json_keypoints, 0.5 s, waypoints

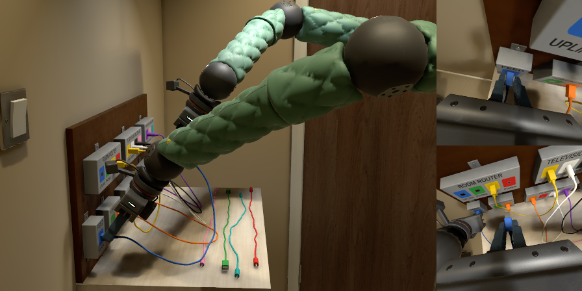R 929 124 1055, 60 -1 -80, -2 -100 0, 14. L 1035 272 899, 60 -1 -80, -2 -100 0, 19. Base. Camera 759 1258 1300, 4 -98 -20, -100 -4 0
{"right": {"points": [856.6, 125.7, 1151.1, 929.3, 141.3, 1055.4, 928.7, 107.5, 1055.3]}, "left": {"points": [963.3, 273.6, 995.5, 1034.5, 252.7, 899.2, 1035.4, 292.1, 899.4]}, "base": [0.0, 0.0, 0.000]}

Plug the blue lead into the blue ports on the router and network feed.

{"right": {"points": [855.0, 125.4, 1152.6, 927.7, 134.3, 1057.0, 927.3, 114.0, 1057.0]}, "left": {"points": [954.3, 274.3, 1002.2, 1026.1, 250.3, 906.4, 1027.2, 295.1, 906.5]}}
